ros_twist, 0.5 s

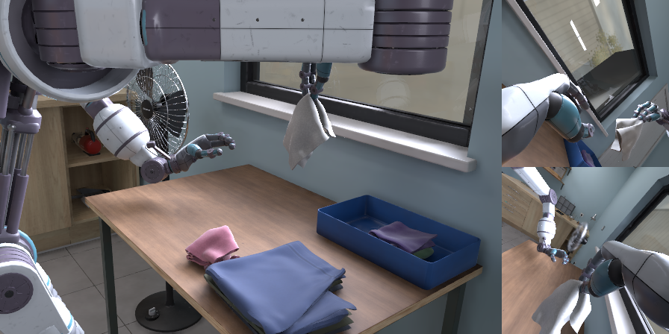R 656 -76 422, 6 31 -95, 6 95 32, 0, tips 20 48 155, 31 68 156, 5 65 156. L 585 237 206, 26 -95 18, -89 -30 -34, 37, tips 21 -29 153, 30 -87 155, 6 -87 154. Base. Camera -205 -988 619, 56 77 -31, 81 -59 2

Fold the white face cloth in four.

right_twist: {linear: {x: 0.011, y: 0.140, z: 0.066}, angular: {x: 0.13, y: 0.04, z: -0.33}}
right_gripper: {position: 0.000}
right_thumb: {thumb_x: 0.000, thumb_y: 0.000, thumb_z: 0.000}
right_index: {index_x: 0.000, index_y: 0.000, index_z: 0.000}
right_middle: {middle_x: 0.000, middle_y: 0.000, middle_z: 0.000}
left_twist: {linear: {x: -0.005, y: -0.043, z: 0.032}, angular: {x: -0.49, y: 0.32, z: 0.09}}
left_gripper: {position: 0.037}
left_thumb: {thumb_x: 0.000, thumb_y: 0.000, thumb_z: 0.000}
left_index: {index_x: 0.000, index_y: 0.000, index_z: 0.000}
left_middle: {middle_x: 0.000, middle_y: 0.000, middle_z: 0.000}
cmd_vel: {linear: {x: 0.000, y: 0.000}, angular: {z: 0.000}}
